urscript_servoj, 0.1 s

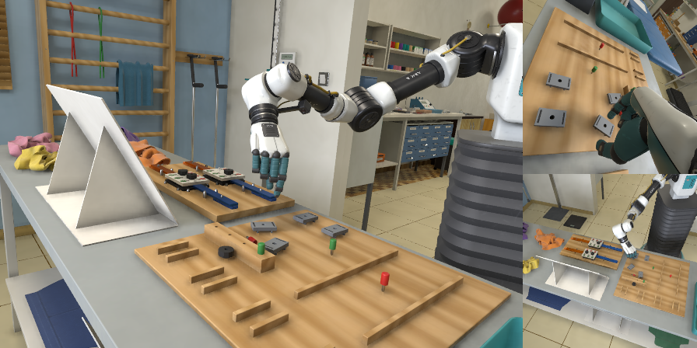R joints 41 45 62 67 -87 -56, 528 -509 92, 0 0 -100, 77 64 0, 23, tips 15 20 124, 15 74 125, 6 43 74, -10 40 66, -21 39 60. Torso joints 332. Base. Camera 1257 -200 315, -88 -41 -24, -44 90 7
servoj([0.7175, 0.7790, 1.0827, 1.1624, -1.5107, -0.9852])
rq_move(193)
set_thumb([0.015, 0.020, 0.124])
set_index([0.015, 0.074, 0.125])
set_middle([0.006, 0.043, 0.074])
set_ring([-0.010, 0.040, 0.066])
set_little([-0.021, 0.039, 0.060])
set_torso([0.332])
set_base([0.000, 0.000, 0.0000])

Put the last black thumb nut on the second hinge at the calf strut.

servoj([0.7171, 0.7781, 1.0849, 1.1609, -1.5114, -0.9832])
rq_move(191)
set_little([-0.021, 0.039, 0.059])
set_base([-0.004, -0.034, 0.0538])
